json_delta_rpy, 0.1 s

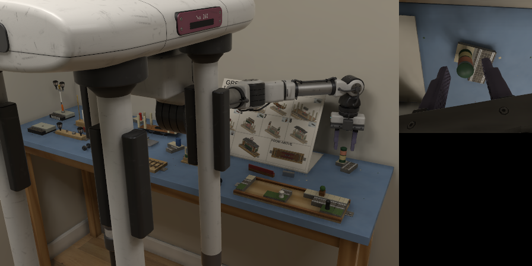R 845 -293 74, -1 0 -100, 27 -96 0, 45. Base. Camera -561 -545 655, 79 49 -36, 52 -86 -2

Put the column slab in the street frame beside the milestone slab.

{"arm": {"position": {"x": 0.1, "y": -0.3, "z": -7.9}, "rotation": {"roll": 0.2, "pitch": -0.1, "yaw": 0.1}, "grip": 0.32}}
